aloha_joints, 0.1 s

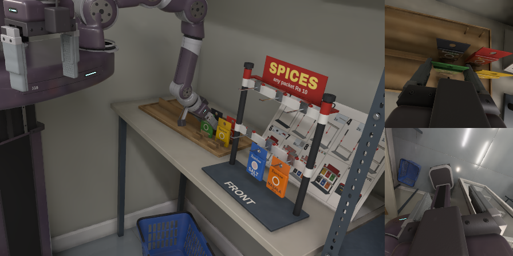R joints 0 0 -6 140 1 46 0, 298 -185 418, 1 1 -100, 0 -100 -1, 94. L joints 59 68 25 96 9 -53 2, 271 591 68, 25 66 -71, 94 -35 0, 80. Torso joints 861. Base. Camera 767 -573 601, -40 82 -41, 88 47 10
[1.024, 1.192, 0.429, 1.674, 0.162, -0.933, 0.035, 0.85, -0.002, -0.006, -0.101, 2.441, 0.010, 0.800, -0.004, 1.00, 0.861, 0.000, 0.000, 0.000]

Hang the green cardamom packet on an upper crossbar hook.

[1.023, 1.192, 0.429, 1.674, 0.164, -0.932, 0.035, 0.83, -0.003, -0.006, -0.101, 2.441, 0.010, 0.801, -0.003, 1.00, 0.861, 0.000, 0.000, 0.000]
